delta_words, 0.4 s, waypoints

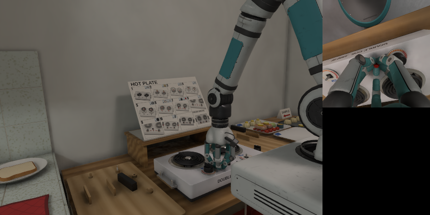R 200 362 751, 0 100 0, -75 0 67, 11, tips 0 -12 145, 12 -4 146, 8 11 146, -8 12 146, -13 -3 146. Base. Camera 446, -1 18 98, 100 5 0

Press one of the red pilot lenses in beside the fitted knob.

R down 1 tipaway 0 open 3t500498500i502500501m500501500r500501500l499500500 B500500500
